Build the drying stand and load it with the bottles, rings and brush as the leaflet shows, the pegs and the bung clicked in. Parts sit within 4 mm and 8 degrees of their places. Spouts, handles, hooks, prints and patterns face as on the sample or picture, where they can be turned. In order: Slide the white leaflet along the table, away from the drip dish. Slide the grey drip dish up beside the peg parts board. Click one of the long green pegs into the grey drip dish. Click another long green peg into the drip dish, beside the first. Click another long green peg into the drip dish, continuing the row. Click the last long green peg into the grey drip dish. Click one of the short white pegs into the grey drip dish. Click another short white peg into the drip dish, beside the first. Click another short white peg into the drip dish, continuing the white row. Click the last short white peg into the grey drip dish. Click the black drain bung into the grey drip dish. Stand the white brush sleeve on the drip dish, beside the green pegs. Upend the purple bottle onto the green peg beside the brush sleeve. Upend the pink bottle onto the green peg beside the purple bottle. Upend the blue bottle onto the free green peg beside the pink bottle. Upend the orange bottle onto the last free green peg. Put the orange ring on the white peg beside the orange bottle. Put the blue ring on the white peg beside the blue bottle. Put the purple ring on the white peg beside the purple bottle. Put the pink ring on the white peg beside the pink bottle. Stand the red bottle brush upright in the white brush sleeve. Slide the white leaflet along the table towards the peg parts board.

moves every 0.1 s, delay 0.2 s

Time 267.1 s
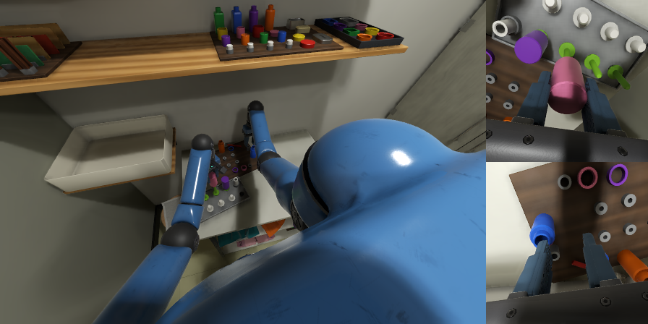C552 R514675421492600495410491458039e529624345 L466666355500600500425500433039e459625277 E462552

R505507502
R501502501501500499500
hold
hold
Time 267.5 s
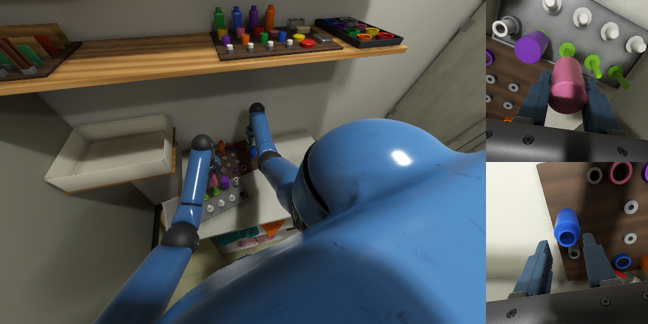C552 R520679424500600499411499455039e529623345 L466667355500600500425500433039e459625277 E462552

hold
hold
L500509500
L499518500501500500500
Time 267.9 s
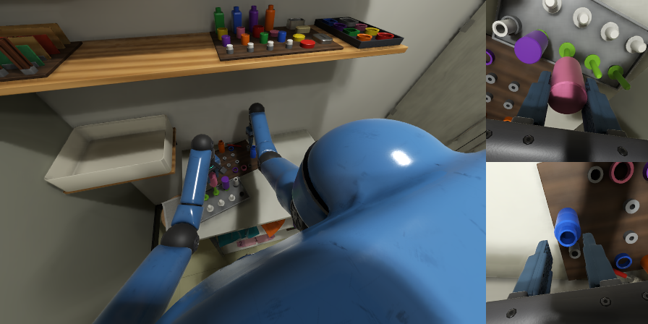C552 R520679424500600500411500455039e529624345 L466667355500600500425500433039e459625277 E462552

L499524500
R500501499 L500525500
R499510499 L500526500
R499519500 L500525500
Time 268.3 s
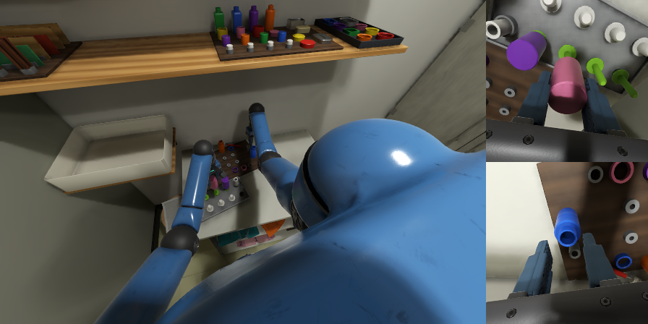C552 R520679424500600500411500455039e529624345 L466675355500600500425500433039e459626276 E462552

R499521500 L500522500
R500517500 L500517500
R500510499 L500509500
L500502499
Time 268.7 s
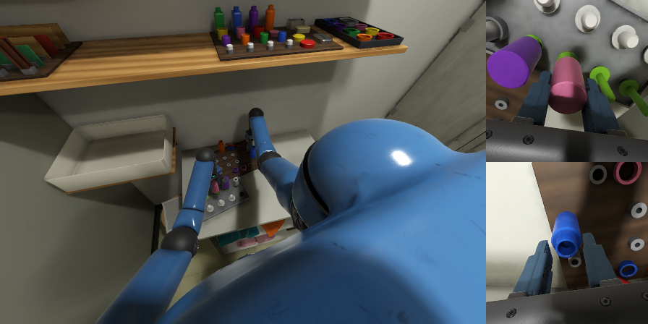C552 R519687424500600500411500455039e529624345 L466686355500600501425500433039e459627275 E462552

hold
R500499500500500501480 L501499499500500500514
hold
L500500500
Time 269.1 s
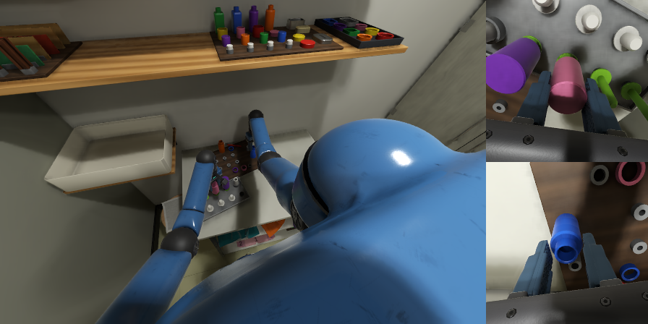C552 R519688424500600500411500455039e529624345 L466687355500600501425501433039e459627275 E462552

hold
hold
hold
hold
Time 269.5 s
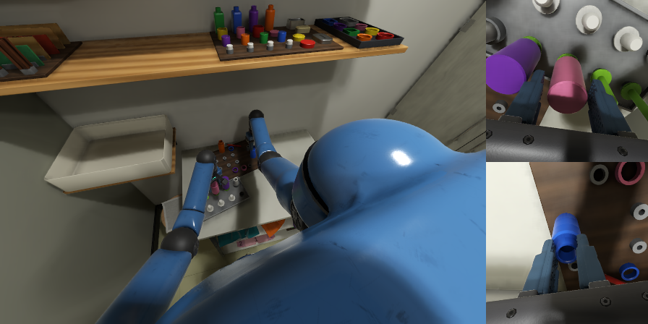C552 R519688424499600500411499455025e529624345 L466687355500600501425501433053e459627275 E462552

R500499499500500499492
hold
hold
hold
R500489499500500501500 L500489500
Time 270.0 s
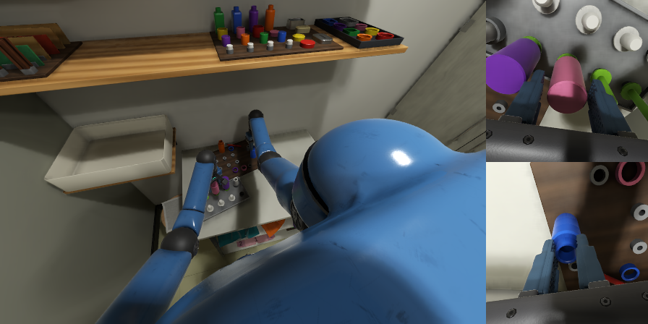C552 R519688424500600500411500455025e529624345 L466687355500600501425501433053e459627275 E462552

R499480498500500502500 L500478500
R495478494500501506500 L500471499500500499500
R491480489500501510500 L499469499501500497500
R487481484501501514500 L498471499502499492500
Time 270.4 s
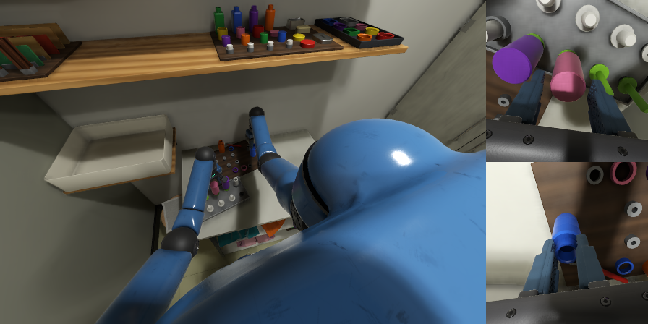C552 R519683423498600500411498455025e529624344 L466681355500600501425501434053e459627275 E462552

R483481480500501517500 L496475498503499488505
R480480476500500519500 L494476497503499485500
R479478474500500519500 L493475496503499483500
R478475471500500519500 L492473497504498482500
